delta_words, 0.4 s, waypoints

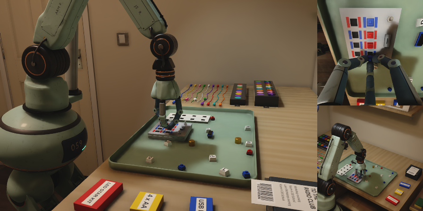R 16 297 830, 0 100 0, 67 0 -74, 7, tips 0 -14 146, 11 7 147, -6 4 143. Base. Camera 352, -1 27 96, 100 4 0

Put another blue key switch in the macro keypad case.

R right 2 down 14 ccw 1 close 7t500502498i497496498m500500500 B500500500
